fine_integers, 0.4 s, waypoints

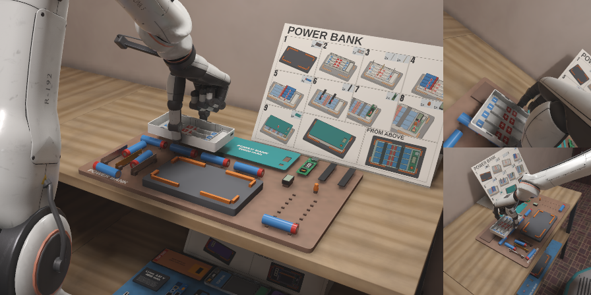R 702 48 68, 1 0 -100, 99 -16 1, 60, tips 21 10 177, 22 119 178, 9 63 90, -14 60 80, -31 60 72. Camera -298 -366 527, 86 29 -43, 34 -94 4
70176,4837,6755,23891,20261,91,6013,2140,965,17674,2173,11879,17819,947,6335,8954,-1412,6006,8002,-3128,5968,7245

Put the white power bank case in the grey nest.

59602,-1589,6838,23947,20288,-38,4513,2255,2229,17668,2242,10690,17790,947,6366,8958,-1469,5979,8047,-3081,5974,7223
